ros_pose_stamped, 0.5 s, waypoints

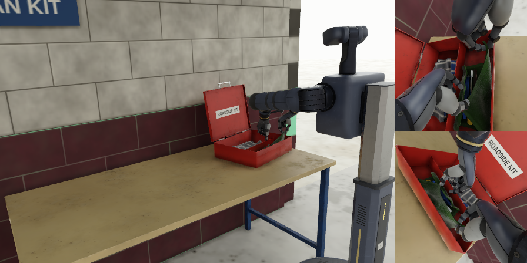R 569 -196 143, -4 -3 -100, 80 60 -5, 0, tips 17 40 123, 17 56 124, 7 45 63, -10 43 56, -22 42 51. L 601 -65 120, -23 19 -96, -74 61 30, 17, tips 15 -24 124, 15 -69 125, 7 -44 75, -10 -40 66, -22 -39 60. Base. Camera -775 1375 697, 80 -54 -25, -56 -82 -4
right_pose: {position: {x: 0.5691, y: -0.1961, z: 0.1433}, orientation: {x: -0.446, y: -0.894, z: 0.024, w: 0.012}}
right_gripper: {position: 0.0000}
right_thumb: {thumb_x: 0.0173, thumb_y: 0.0401, thumb_z: 0.1228}
right_index: {index_x: 0.0171, index_y: 0.0559, index_z: 0.1237}
right_middle: {middle_x: 0.0067, middle_y: 0.0447, middle_z: 0.0626}
right_ring: {ring_x: -0.0101, ring_y: 0.0433, ring_z: 0.0556}
right_little: {little_x: -0.0220, little_y: 0.0418, little_z: 0.0507}
left_pose: {position: {x: 0.6007, y: -0.0650, z: 0.1201}, orientation: {x: 0.422, y: -0.894, z: -0.135, w: 0.065}}
left_gripper: {position: 0.0173}
left_thumb: {thumb_x: 0.0152, thumb_y: -0.0242, thumb_z: 0.1241}
left_index: {index_x: 0.0152, index_y: -0.0692, index_z: 0.1253}
left_middle: {middle_x: 0.0065, middle_y: -0.0440, middle_z: 0.0746}
left_ring: {ring_x: -0.0101, ring_y: -0.0400, ring_z: 0.0661}
left_little: {little_x: -0.0218, little_y: -0.0388, little_z: 0.0598}
base: {forward: 0.0000, left: 0.0000, turn_left: 0.000}

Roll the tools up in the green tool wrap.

right_pose: {position: {x: 0.5690, y: -0.1960, z: 0.1436}, orientation: {x: -0.446, y: -0.894, z: 0.023, w: 0.013}}
right_thumb: {thumb_x: 0.0172, thumb_y: 0.0531, thumb_z: 0.1177}
right_index: {index_x: 0.0185, index_y: 0.0437, index_z: 0.1188}
right_middle: {middle_x: 0.0067, middle_y: 0.0447, middle_z: 0.0630}
right_ring: {ring_x: -0.0100, ring_y: 0.0429, ring_z: 0.0556}
right_little: {little_x: -0.0215, little_y: 0.0415, little_z: 0.0510}
left_pose: {position: {x: 0.5991, y: -0.0940, z: 0.1040}, orientation: {x: 0.378, y: -0.910, z: -0.159, w: 0.067}}
left_gripper: {position: 0.0170}
left_thumb: {thumb_x: 0.0154, thumb_y: -0.0242, thumb_z: 0.1241}
left_index: {index_x: 0.0151, index_y: -0.0693, index_z: 0.1253}
left_middle: {middle_x: 0.0065, middle_y: -0.0440, middle_z: 0.0747}
left_ring: {ring_x: -0.0102, ring_y: -0.0400, ring_z: 0.0662}
left_little: {little_x: -0.0215, little_y: -0.0388, little_z: 0.0599}
